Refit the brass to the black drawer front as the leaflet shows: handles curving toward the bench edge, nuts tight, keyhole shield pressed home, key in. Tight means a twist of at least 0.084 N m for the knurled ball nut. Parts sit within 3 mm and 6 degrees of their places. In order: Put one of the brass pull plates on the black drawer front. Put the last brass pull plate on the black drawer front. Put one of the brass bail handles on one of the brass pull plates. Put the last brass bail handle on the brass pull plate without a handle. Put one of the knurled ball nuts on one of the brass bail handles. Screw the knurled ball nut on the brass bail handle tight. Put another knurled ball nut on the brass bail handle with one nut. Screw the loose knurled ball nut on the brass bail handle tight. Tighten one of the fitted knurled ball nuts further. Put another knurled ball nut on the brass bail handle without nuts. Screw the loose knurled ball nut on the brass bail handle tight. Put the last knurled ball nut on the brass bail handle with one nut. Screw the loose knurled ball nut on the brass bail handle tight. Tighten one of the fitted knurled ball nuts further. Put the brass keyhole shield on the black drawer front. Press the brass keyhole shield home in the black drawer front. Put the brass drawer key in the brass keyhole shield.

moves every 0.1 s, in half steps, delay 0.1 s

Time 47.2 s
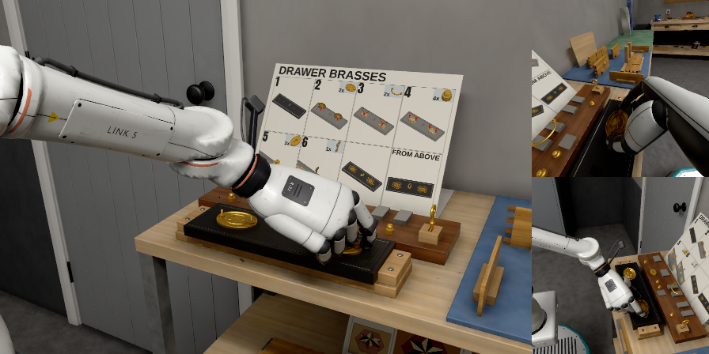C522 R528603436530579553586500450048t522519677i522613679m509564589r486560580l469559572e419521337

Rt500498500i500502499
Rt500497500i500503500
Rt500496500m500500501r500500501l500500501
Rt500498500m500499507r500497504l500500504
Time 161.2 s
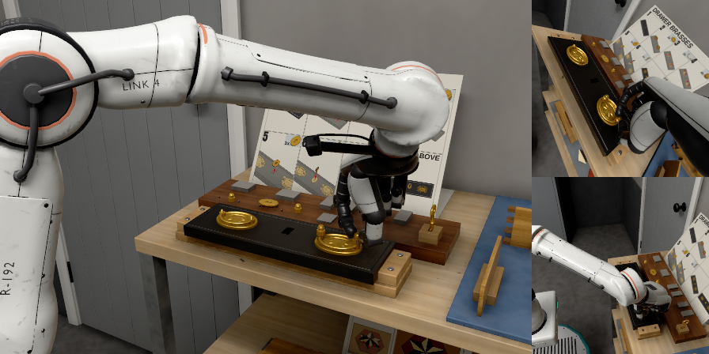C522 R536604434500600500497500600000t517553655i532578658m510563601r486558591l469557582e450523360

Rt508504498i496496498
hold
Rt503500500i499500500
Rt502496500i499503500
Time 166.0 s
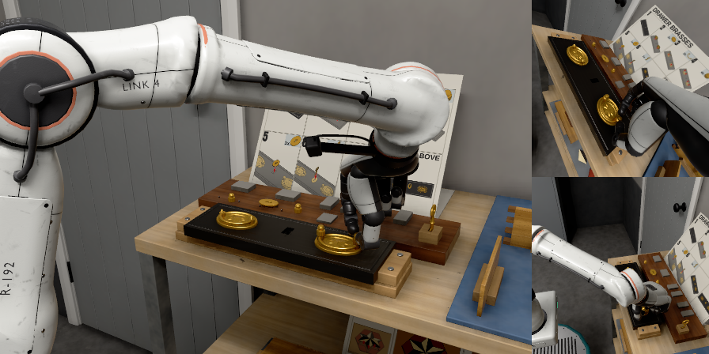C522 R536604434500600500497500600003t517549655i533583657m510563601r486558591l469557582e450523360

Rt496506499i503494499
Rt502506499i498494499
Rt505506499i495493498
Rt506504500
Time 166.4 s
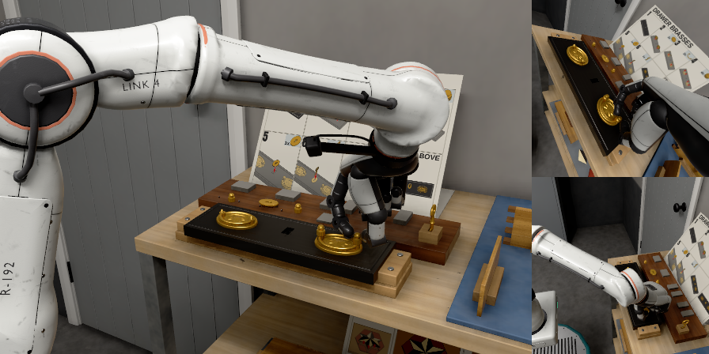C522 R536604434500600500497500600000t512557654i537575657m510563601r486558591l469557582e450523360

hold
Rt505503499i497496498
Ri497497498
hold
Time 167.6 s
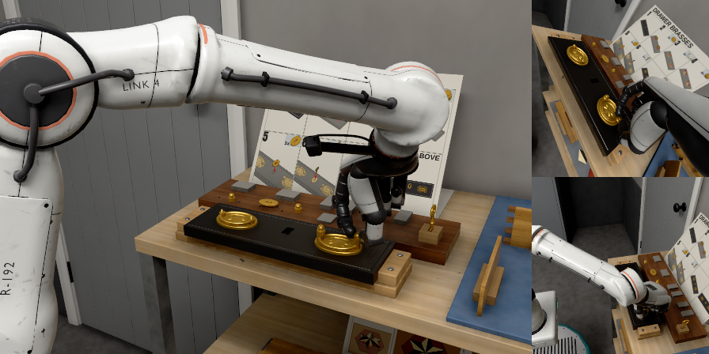C522 R536604434500600500496500600000t514554654i535577657m510563601r486558591l469557582e450523360

Rt498500500i503501500
Rt497502500i502499500
Ri501498500
Rt499503500i500498500
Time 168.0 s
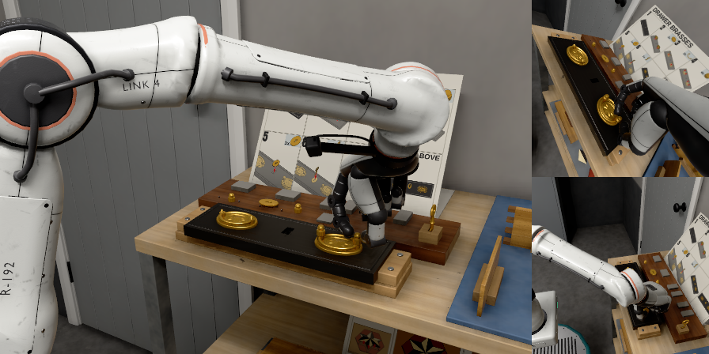C522 R536604434500600500497500600000t511553655i539579657m510563601r486558591l469557582e450523360

Rt502504500i498496499
Rt505505499i496494498
Rt506505499i496494498
Rt505503500i497496499
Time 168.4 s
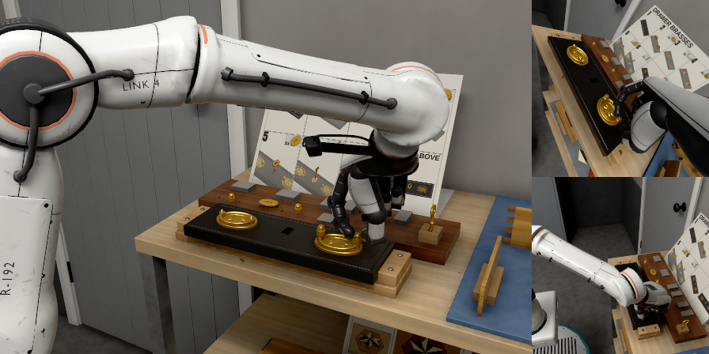C522 R536604434500600500497500600000t512557655i537575657m510563601r486558591l469557582e450523360

Rt505503499
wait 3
Ri497496498
Rt505502499
hold
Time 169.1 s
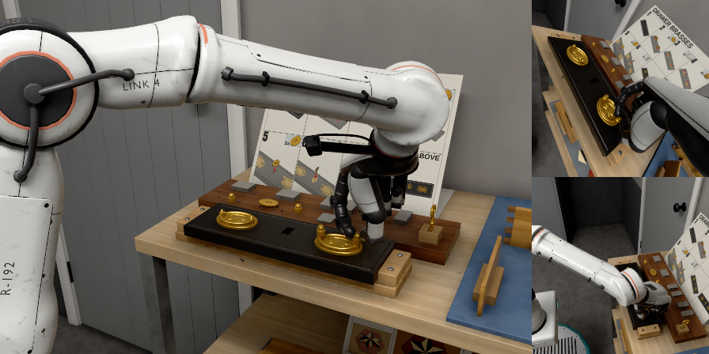C522 R536604434500600500496500600000t513557655i535576658m510563601r486558591l469557582e450523360

hold
Rt503503498i499497497
Rt501500499i502500498
Rt498497500i504502499
Rt498496500i502503500
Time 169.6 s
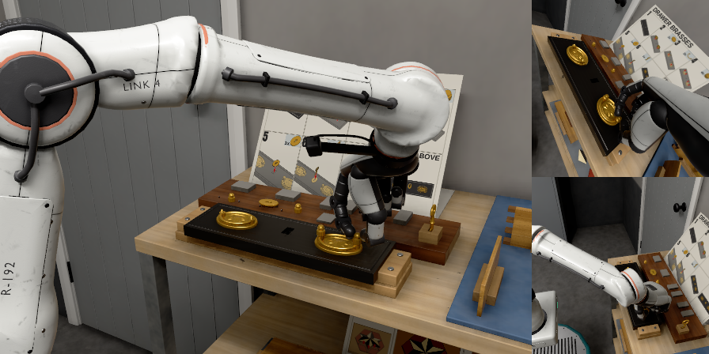C522 R536604434500600500496500600000t513556654i537576657m510563601r486558591l469557582e450523360

Rt502494500i498505500
Rt508493500i493506500
Rt511494500i490505500
Rt499501500i501500500
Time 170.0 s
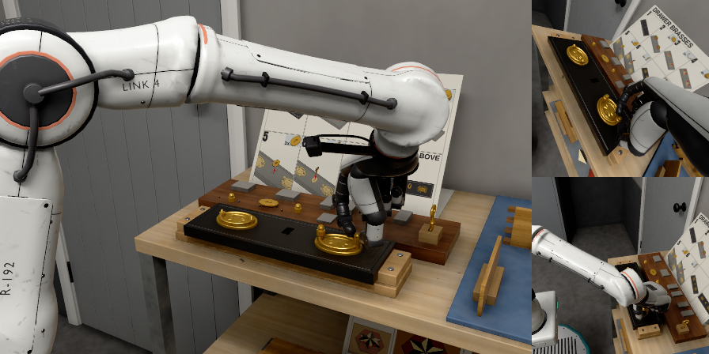C522 R536604433500600500497500600004t519548655i531583657m510563601r486558591l469557582e450523360

Rt500501500i499501500m500499502r500500501
Rt505499500i496502500m499499504r500499502l500499501
Rt507498500i493503500
Rt504497500i496503500r500500502l500499501
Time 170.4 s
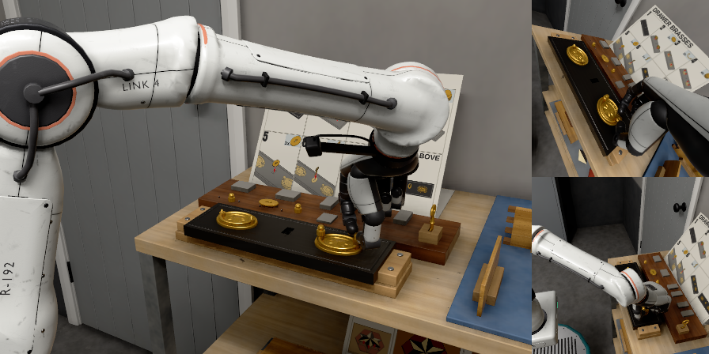C522 R536604434500600500497500600004t523548655i527585657m509562605r486557593l469557583e450523360

Ri498502499l501499501
Rl501499501
Ri499501500
R499502499l500500501
R500510500500502497500
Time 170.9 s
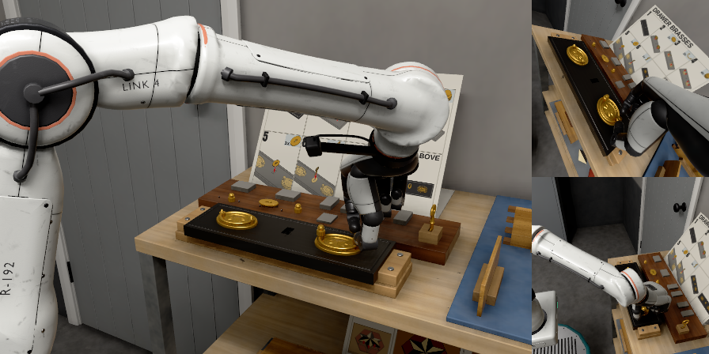C522 R536604434500600500497500600007t524546655i525587656m509562605r486557594l470555584e450523360

R500514500
hold
R499500499
hold
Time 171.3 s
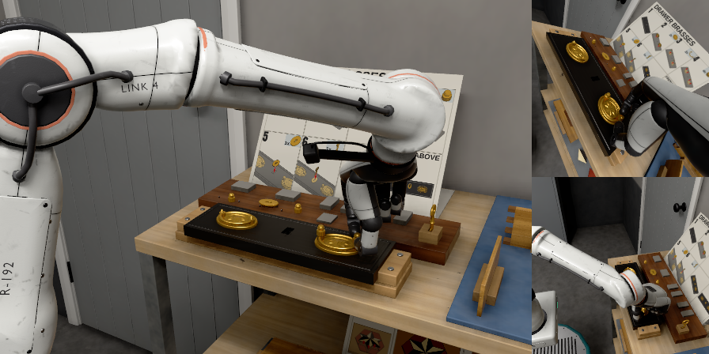C522 R536606434501600500497500600008t524546655i525587657m509562605r486557594l470556585e450522359

hold
Rt500505500i500495500
hold
Rt500504500i501495500
Rt500498500i501494500
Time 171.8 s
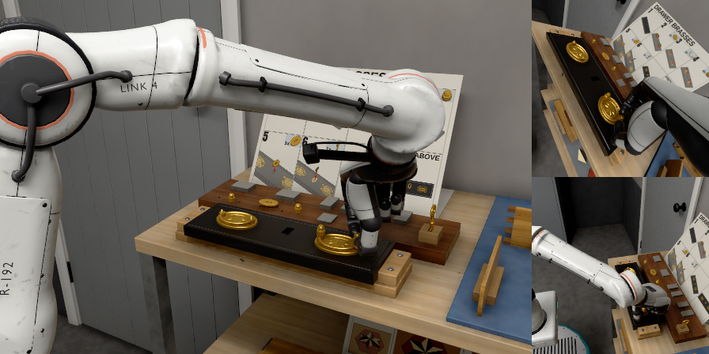C522 R536606433501600500497500600002t524549655i525584657m509562605r486557594l470556585e449522359

hold
Rt500501499i500499499
Rt501505498i501496497m500500498r500500497l501500498
Rt501508497i501493496m500500495r500500496l501500496
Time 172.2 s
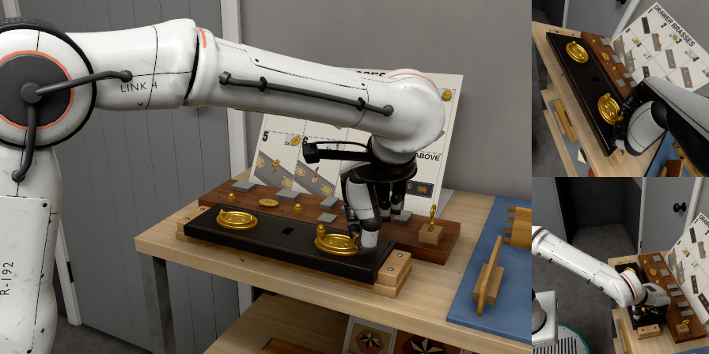C522 R536606434501600500497500600002t524548655i526581657m509562605r486557594l470556585e449522359

Rt501509497i501492496r500500496
Rt501509497i501491496m500500495r500500496l501501496
Rm500500496r500500496l501501496
Rm500500496r500500496
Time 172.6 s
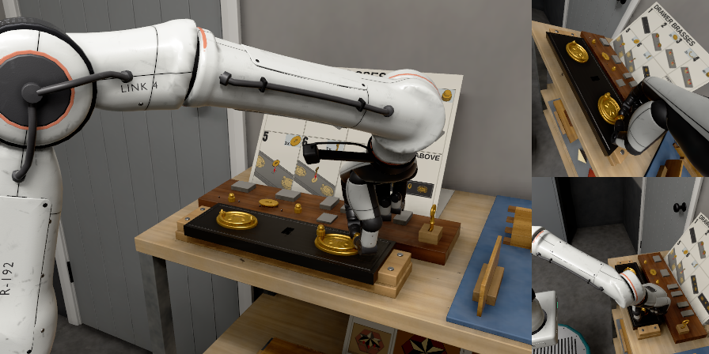C522 R536606434501600500497500600000t524550654i526580657m509562599r486557589l470556579e450522359

Rm500500496r500501496l500501497
Rm500500496r500501496l500501497
Rm500500496r499501496l500501497
Rm500501496r499501496l500501497
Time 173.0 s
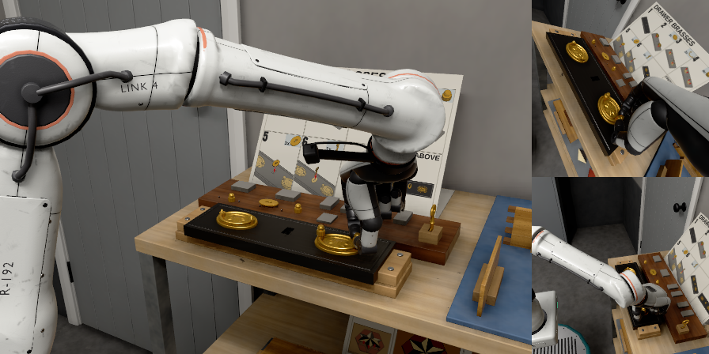C522 R536606434501600500498500600000t524550654i526580657m509562593r486558583l470558575e450522359

hold
Rm500502498r500502498l500501498
hold
hold
Rt501509496r499502499
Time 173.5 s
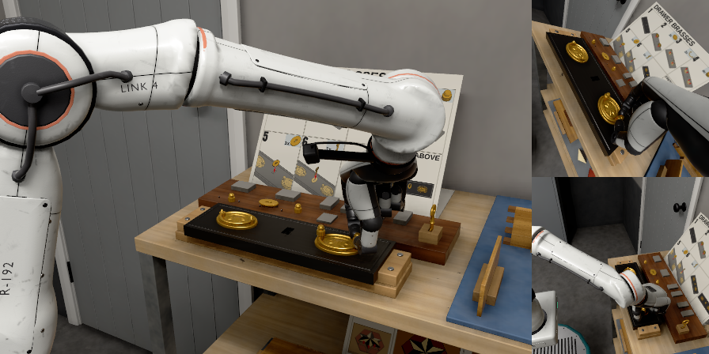C522 R536606434501600500497500600001t524550654i526580657m509564589r485561579l469559572e450522359

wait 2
Rt501506497i501494497m500500501r500499501l500500501
Rt500497500i500503500m500500503r500499503l500499502
Rt499495500i501505500m500499504r500499503l501499503
Rt495497500i505503500m500499504r500499503l501499503
Rt491501500i509499500m500500503r500499503
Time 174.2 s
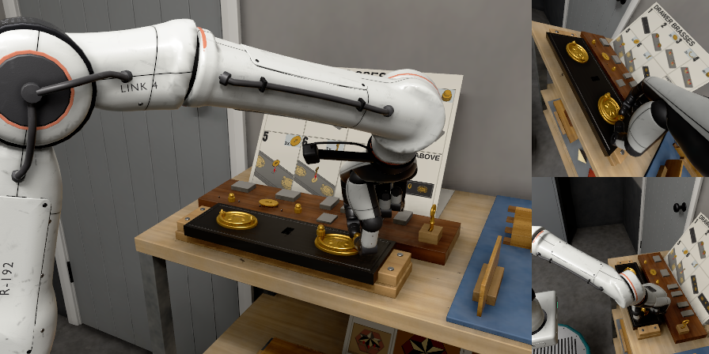C522 R536606434501600500497500600006t523546654i528584657m509563593r486559583l469558575e449522359

Rt488505500i510495500m500500503l501500502
Rt491506500i507494500r500500502
Rt498507499i502494499m500500502r500500502l501500502
Rt505509498i496492497
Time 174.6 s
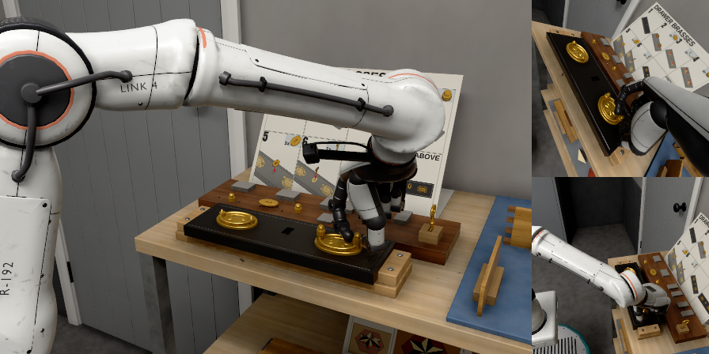C522 R536606434501600500497500600000t511553654i538578657m509564597r486559586l469558577e449522359

Rt509510497i494490495m500500501
Rt509507498i495492496m500500501r500500501
Rt508506498
Rt508506497i495493496l500500501
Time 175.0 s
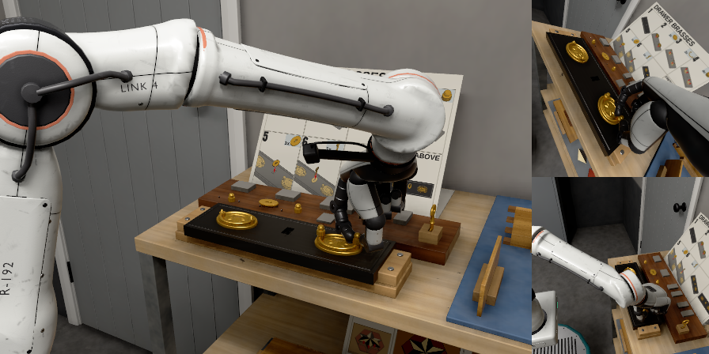C522 R536606434501600500497500600000t515555654i535576657m509564598r486559587l470558578e450522359

Rt509506497m500500501
Rt509506496i495493495
Rt510507496i496493495
Rt510508495
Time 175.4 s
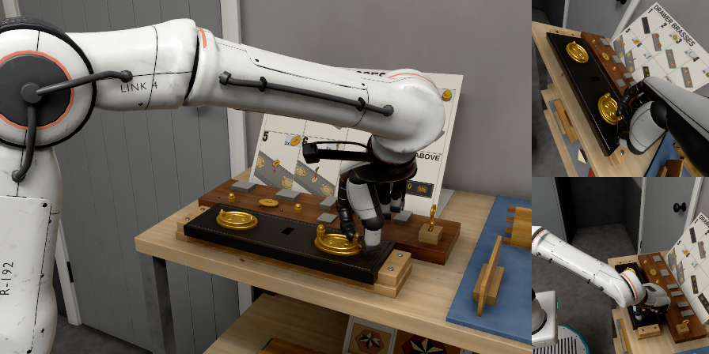C522 R536606434501600500497500600000t519552655i530578657m509564599r486559587l469558579e449522359

Ri498492495r500500501
Rt508510495
Rt503499500i498501500
Rt502496500i499504500
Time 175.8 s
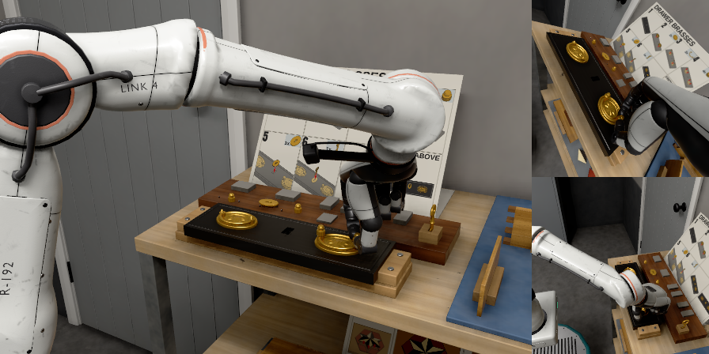C522 R536606434501600500497500600000t525550655i526580657m509564599r486559588l469558579e450522359

Rt501495500i499505500
Rt498497500i502503500
Rt492500500i507500500
Rt488504500i511497500
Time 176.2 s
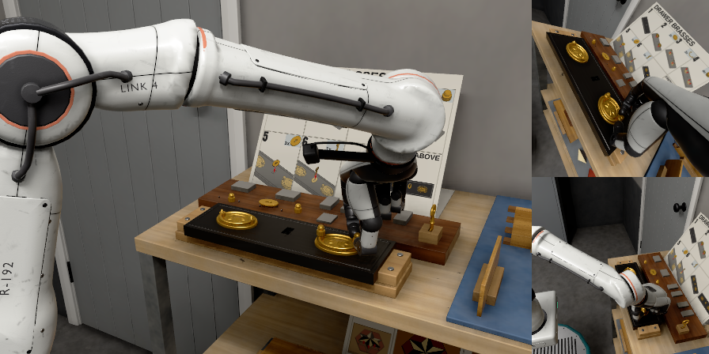C522 R536606434501600500497500600007t522546655i529584657m509564599r486559588l469558579e450522359

Rt488506500i510494500
Rt494507499i505494499
Rt502508499i498492498
Rt507510497i494490496
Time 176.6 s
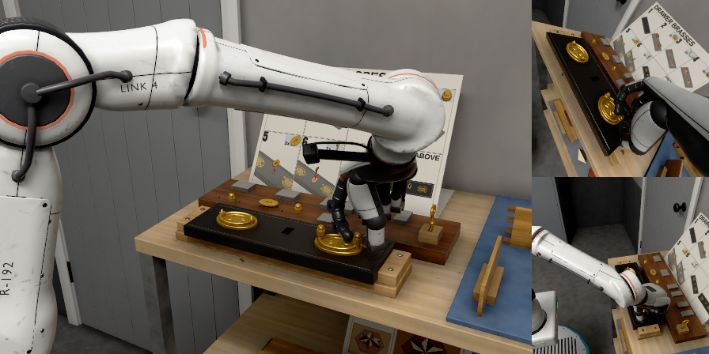C522 R536606434501600500497500600000t512554654i538576656m509564599r486559588l469558579e449522359

Rt508510497i494490496
Rt508506498i495493497
hold
Rt509506497i495493495
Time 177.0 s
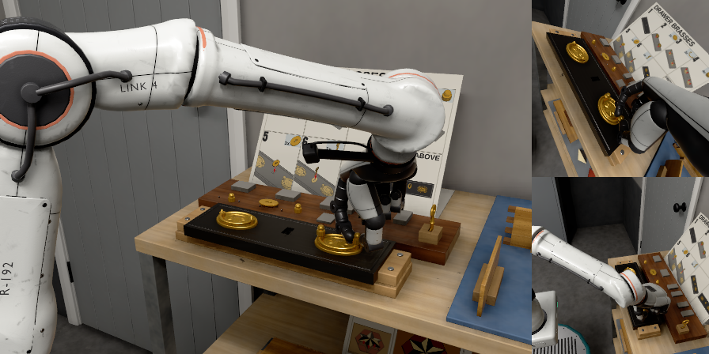C522 R536606434501600500497500600000t514555655i534576657m509564599r486559588l469558579e449522359

Rt510506496i496493495
Rt511507496i496493495
Rt511507496i496493495
Rt511508495
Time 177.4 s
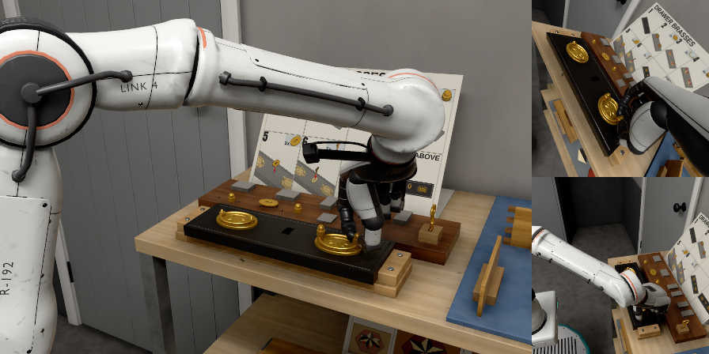C522 R536606434501600500497500600000t519552655i529579657m509564599r486559588l469558579e450522359

hold
hold
Rt503498500i499503500
Rt503495500i498506500
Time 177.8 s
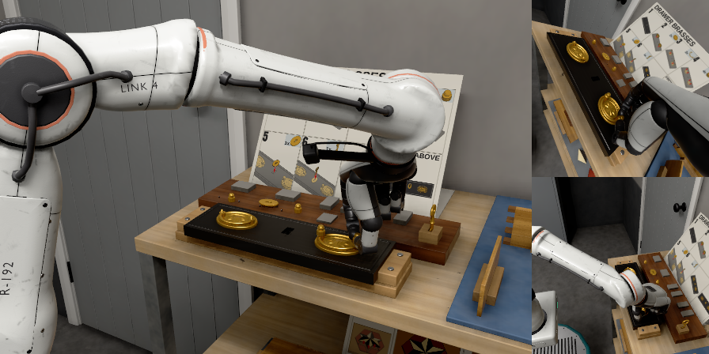C522 R536606434501600500497500600001t523550655i527580657m509564599r486559588l469558579e450522359

Rt501495500i499505500
Rt495498500i505502500
Rt489502500i510498500
Rt487506500i511495500
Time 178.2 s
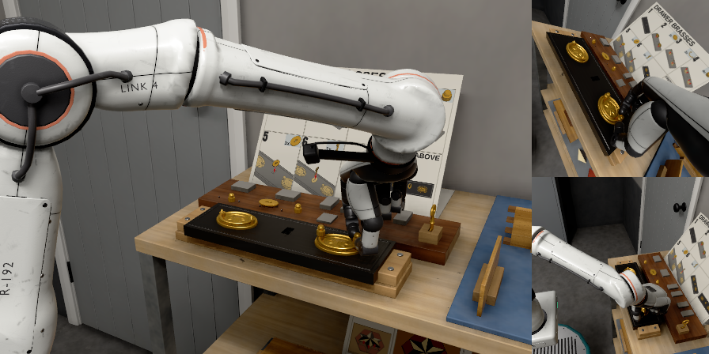C522 R536606434501600500497500600006t519546655i532584657m509564599r486559588l469558579e450522359

Rt491507499i507494499
Rt499508499i501493499
Rt506509498i496490497
Rt509510497i494489496
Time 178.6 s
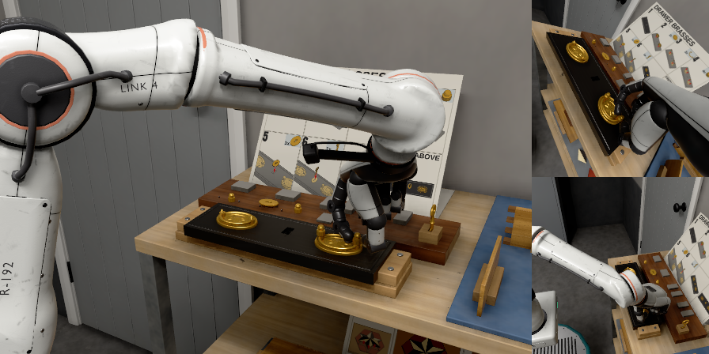C522 R536606434501600500497500600000t513555654i537576656m509564599r486559588l469558579e449522359

Rt509506498i495492496
Ri495493496
hold
Rt509506497i496493495
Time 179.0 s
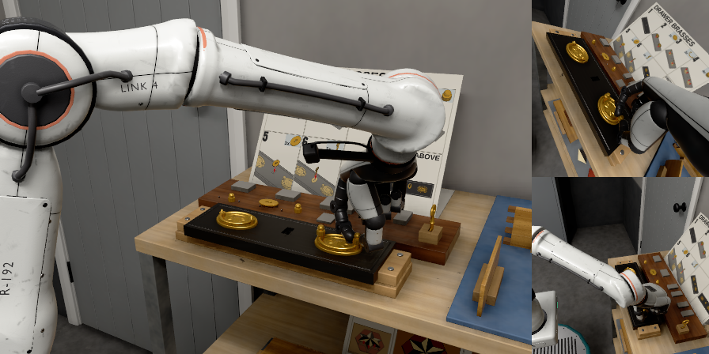C522 R536606434501600500497500600000t514555655i535576657m509564599r486559588l469558579e450522359

Ri496493495
Rt510506496i496493495
Ri496493495
Rt510507496
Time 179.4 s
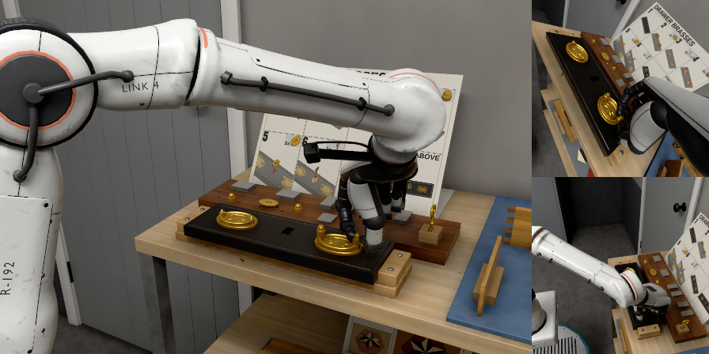C522 R537606434501600500497500600000t516554654i531578657m509564599r486559588l469558579e450523360

hold
Rt507506497i499493496
Rt504500499i500499498
Rt502494501i501504500
Rt502493501i501505500
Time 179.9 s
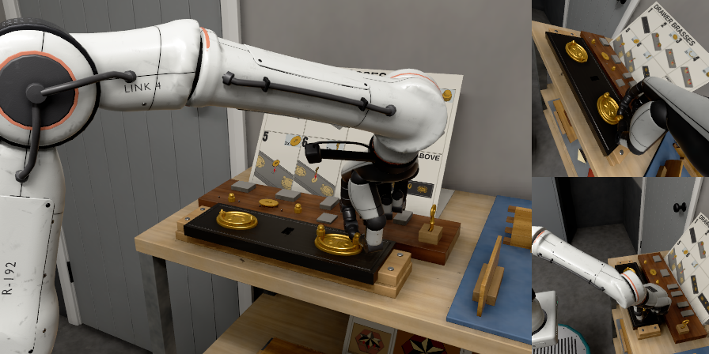C522 R537606434501600500497500600000t518552654i530580656m509564599r486559588l469558579e450523360

Rt502495500i499504500
Rt503497500i497502500
Rt504499500i496501500
Rt501500500i499500500
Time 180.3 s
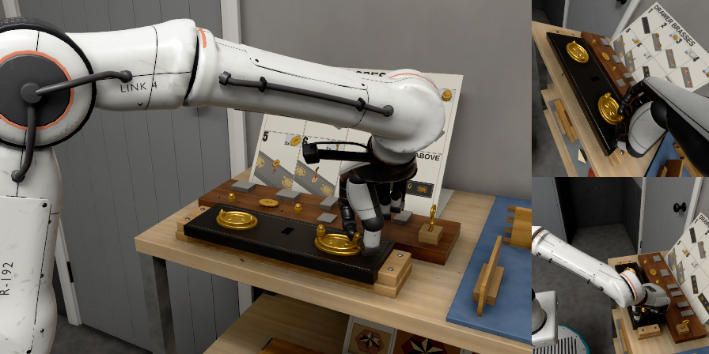C522 R536606434501600500497500600007t521546654i529584656m509564599r486559588l469558579e449522359

Ri500501500m500499502r500500501
Rt502501500i498502500m500498506r500498504l501498504
Rm500499506r500498505
Rt502499500i498503500r500499504l501498504
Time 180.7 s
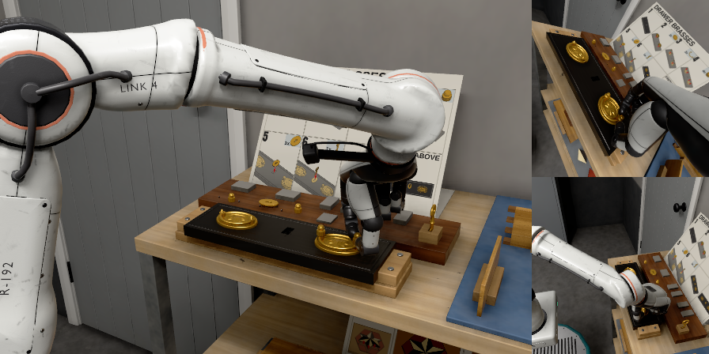C522 R536606434501600500497500600006t523546654i526586656m509562603r486558591l470556582e449522359

Ri499502500
hold
hold
R497480500
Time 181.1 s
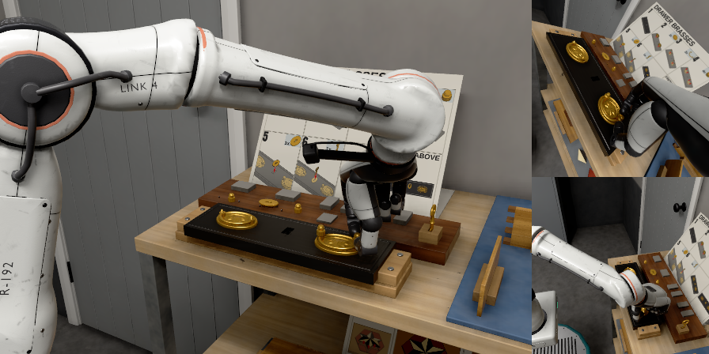C522 R536606434501600500497500600008t524545654i525588657m509562605r486557594l470555584e449522359

R496464501500502500500
R491464502500512500500
R487480504500524500500
R486490505500532500500
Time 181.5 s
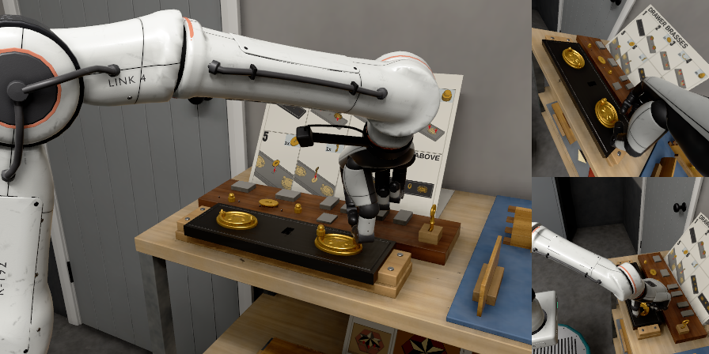C522 R535600434501600500507500600008t524545654i525588657m509562605r486557594l470555584e445521358

R484494506500534500500
R483498508500536500500
R483498508501536499500
R483498508500536497500
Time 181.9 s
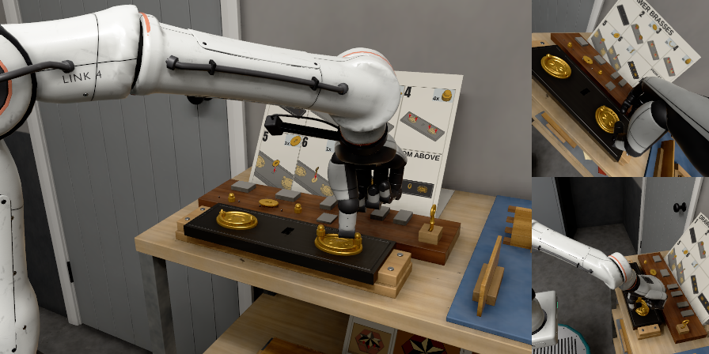C522 R531600436500600500533500594008t524545654i525588657m509562605r486557594l470555584e436520354

R481498506499536499500
R481498506500534500500
R483500508500534500500
R483500508499536499500
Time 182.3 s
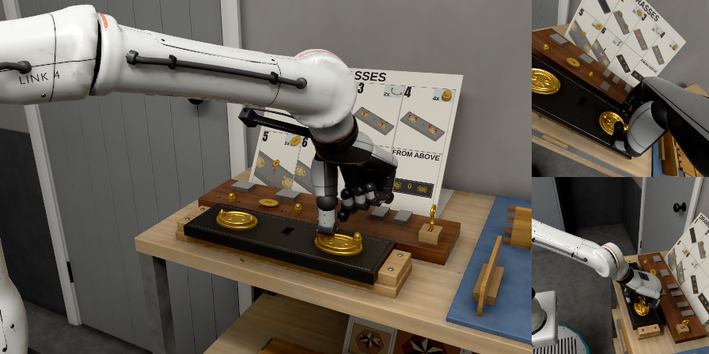C522 R528600438500600500558500582008t524545654i525588657m509562605r486557594l470555584e429520351

R483498508500536497500
R483498508500534497500
R484500506499534499500
R487502507500534500500
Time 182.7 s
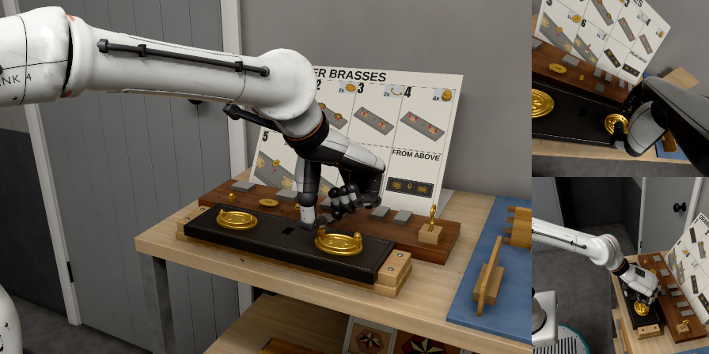C522 R524600439501600500578499563008t524545654i525588657m509562605r486557594l470555584e425520347

R490504504500528500500
R490512504500520500500
R493518504500510500500
R494524503
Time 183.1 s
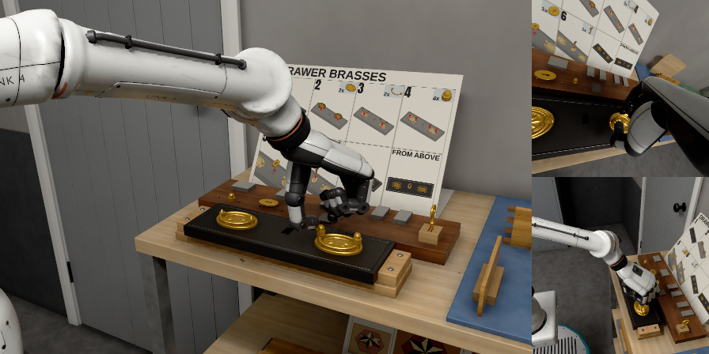C522 R522602441501600501587499550008t524545654i525588657m509562605r486557594l470555584e425520346

R497526500
R500516500
R501506499
hold
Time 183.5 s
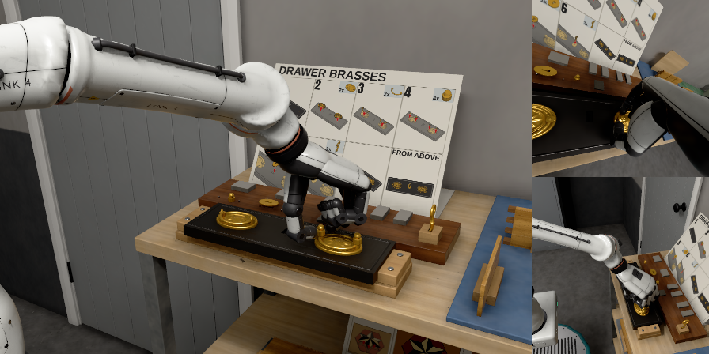C522 R522606441501600501587499550008t524545654i525588657m509562605r486557594l470555584e426520347

hold
R499498499t500503500i500497500
Rt500506500i500495500
Ri501495500
Ri501495500
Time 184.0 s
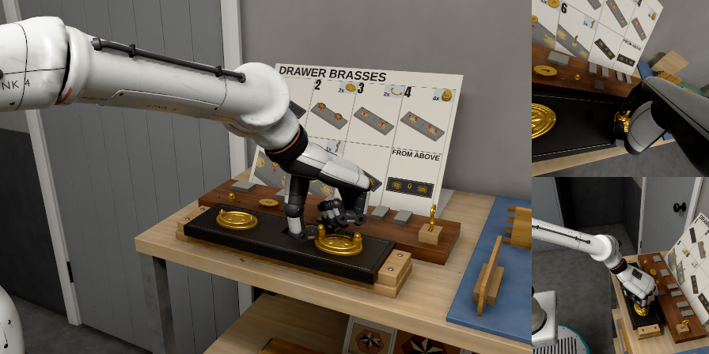C522 R522606441501600501587499550002t524550654i525584657m509562605r486557594l470555584e426520347

Rt500497500i501495500
Rt500498500i500499500
Rt500502499i500497498m500500499r500500499l500501499
Rt501507497i501494496m500499495r500500496l500501497
Rt501509496i501492495l501501496
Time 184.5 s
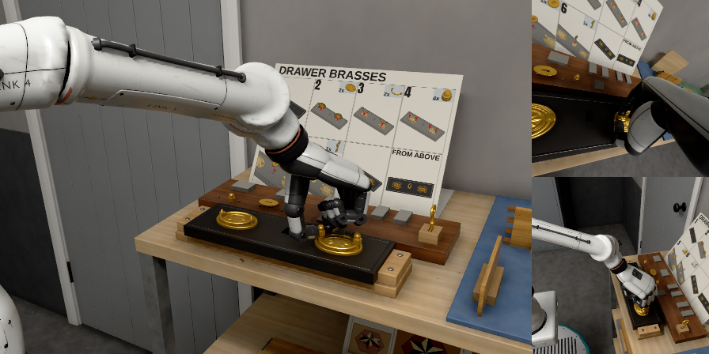C522 R522606441501600501587499550000t524550654i526581656m509562603r486557592l470556583e426520347

Rt501507497i501493496m500500495r500500496l501501496
Rt501508497i502492496m500500495r500500496l501501497
Rr500500496l501501497
Ri501492497m500500496r500501496l500501497
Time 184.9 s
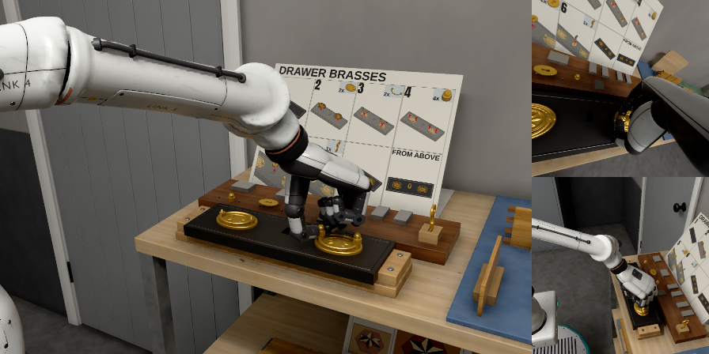C522 R522606441501600501587499550000t525551654i527581656m509562596r486557587l470557578e426520347

Rm500500496r500501496l500501497
hold
Rm500501496r499501496l500501497
hold
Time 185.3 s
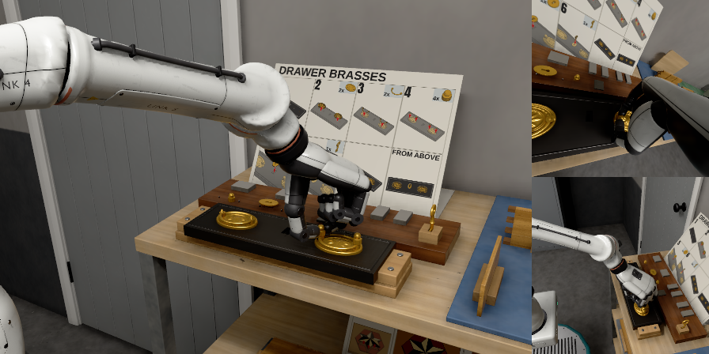C522 R522606441501600501587499550000t525551654i526580656m509562592r486558582l470558574e426520347

hold
Rm500501498r500502498
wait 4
Rt501504498i501496498m500500502r500499501l500500501
Rt500496500i500504500m500499503r500499503l500499502
Rt498495500i501505500m500499504r500499504l501499503
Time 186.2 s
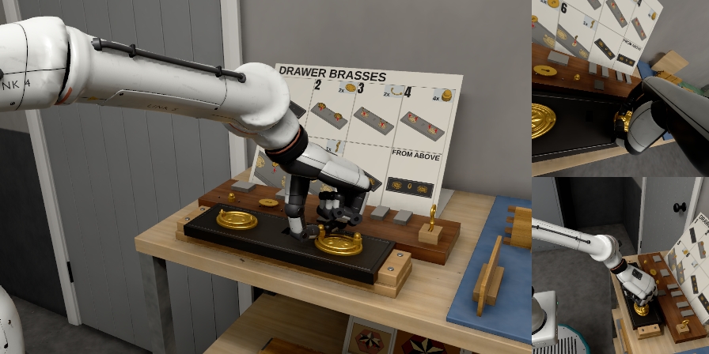C522 R522606441501600501587499550000t525550654i526581656m509563590r486559580l469559573e426520347

Rt494498500i506503500m500500504l501499503
Rt489502500i510498500r500500503l501500503
Rt488506500i511494500m500500502
Rt492507500i506493500m500500502r500500502
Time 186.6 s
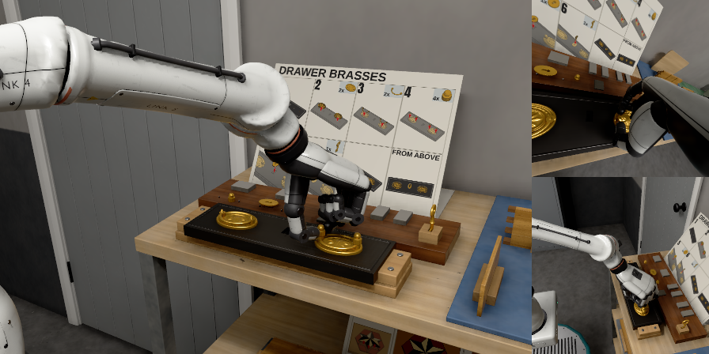C522 R522606441501600501587499550003t515549654i535583656m509563594r486559585l469558577e426520347

Rt499508499i500493499l500500501
Rt506509498i495491497m500500502
Rt509510497i494490495r500500501l501499501
Rt508506498i495493496
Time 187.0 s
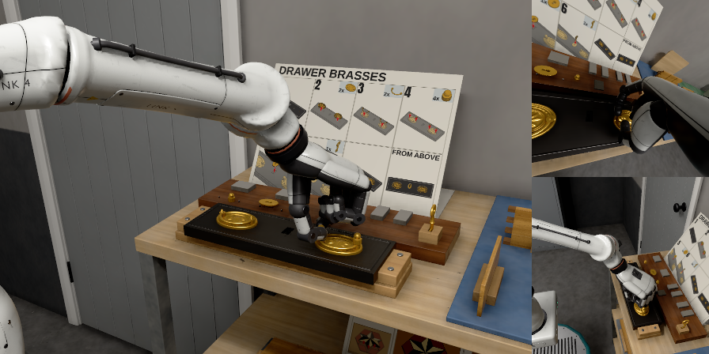C522 R522606441501600501587499550000t512557653i537575656m509563597r486559586l469558578e426520347

Rt509505498m500500501l501500501
Rt509505497r500500501
Rt510506496i495493495
Rt511506496
